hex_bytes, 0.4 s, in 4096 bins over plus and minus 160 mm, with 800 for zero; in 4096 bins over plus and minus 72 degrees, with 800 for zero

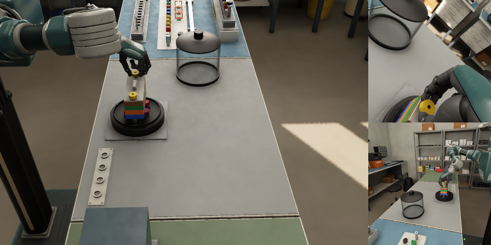R -162 677 1056, -1 100 1, 98 0 19, 16, tips 15 31 124, 23 60 125, 6 63 125, -9 40 62, -20 39 56. Base. Camera 832, 0 65 76, 100 0 0

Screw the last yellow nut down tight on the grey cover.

7ED80F8017FD803D72FD98008008008008008008008008007F57F97CA7F780E7D3800800800
